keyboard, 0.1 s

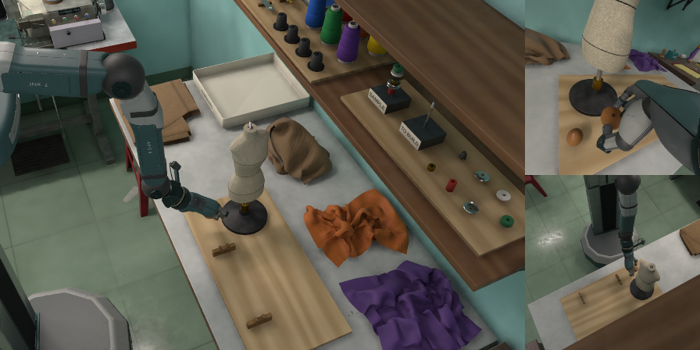R -71 1251 997, 13 91 38, 95 0 -31, 22, tips 17 21 107, 17 72 108, 6 44 68. Camera 1317, 5 73 68, 100 -7 0

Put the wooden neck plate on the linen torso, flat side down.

> a1 r8 x3
